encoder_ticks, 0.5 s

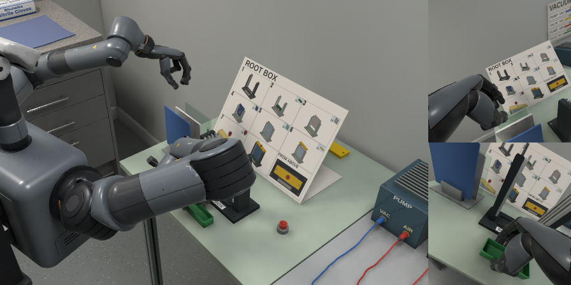R joints -52 131 44 136 -122 47 -73, 397 -184 28, -1 19 -98, 96 -28 -6, 31, tips 17 22 123, 26 69 125, 6 70 124, -13 40 64. L joints 70 52 -44 117 63 -76 66, 578 -3 273, 4 -31 -95, -96 25 -12, 15, tips 17 -31 123, 25 -63 124, 6 -62 124, -13 -40 67. Torso joints 598. Base. Camera -314 -786 943, 64 47 -60, 59 -81 0
1455,3537,2544,3601,662,2588,1222,31,17,22,123,26,69,125,6,70,124,-13,40,64,2843,2645,1549,3385,2765,1186,2798,15,17,-31,123,25,-63,124,6,-62,124,-13,-40,67,598,0,0,2048

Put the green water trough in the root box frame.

1499,3515,2537,3555,756,2569,1103,16,18,42,119,25,59,122,6,60,121,-13,40,59,2843,2645,1550,3384,2765,1186,2798,15,17,-31,123,25,-63,124,6,-63,124,-13,-40,66,598,0,0,2048
